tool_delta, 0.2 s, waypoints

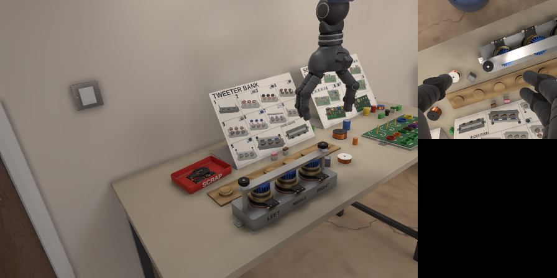R 312 277 767, 0 100 0, -99 0 -14, 109, tips 0 -67 176, 15 65 178, -15 65 178. Base. Camera 1382, -4 40 92, 99 11 0

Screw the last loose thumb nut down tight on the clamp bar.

done
